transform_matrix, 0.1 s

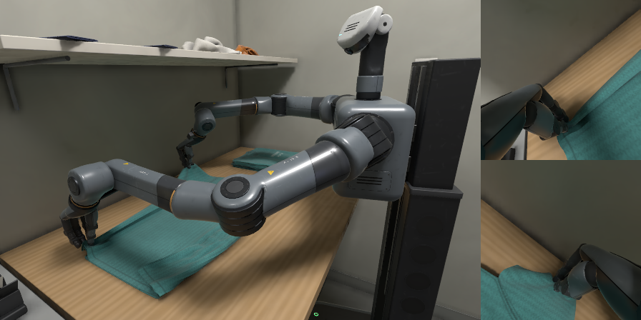R 711 -133 890, 0 0 -100, 97 -24 0, 0, tips 16 40 124, 24 50 125, 6 50 125, -13 48 121. L 748 358 843, 0 0 -100, -97 24 0, 0, tips 15 -38 124, 24 -51 125, 6 -52 125, -13 -48 121. Base. Camera 156 822 1251, 30 -90 -31, -95 -30 -3
right matrix: 0.244 0.970 0.001 0.711 0.970 -0.244 -0.001 -0.133 0.000 0.001 -1.000 0.890; gripper: 0.000; thumb: 0.016 0.040 0.124; index: 0.024 0.050 0.125; middle: 0.006 0.050 0.125; ring: -0.013 0.048 0.121
left matrix: -0.244 -0.970 -0.002 0.748 -0.970 0.244 -0.001 0.358 0.001 0.001 -1.000 0.843; gripper: 0.000; thumb: 0.015 -0.038 0.124; index: 0.024 -0.051 0.125; middle: 0.006 -0.052 0.125; ring: -0.013 -0.048 0.121
base: 0.000 0.000 0.000

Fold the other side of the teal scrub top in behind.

right matrix: 0.243 0.970 -0.004 0.692 0.970 -0.244 -0.002 -0.128 -0.003 -0.003 -1.000 0.910; thumb: 0.023 0.080 0.100; index: 0.022 0.024 0.111; middle: 0.006 0.036 0.117; ring: -0.012 0.048 0.121
left matrix: -0.244 -0.970 -0.003 0.741 -0.970 0.244 -0.001 0.360 0.002 0.002 -1.000 0.848; thumb: 0.023 -0.080 0.101; index: 0.022 -0.025 0.111; middle: 0.006 -0.038 0.118; ring: -0.012 -0.048 0.121
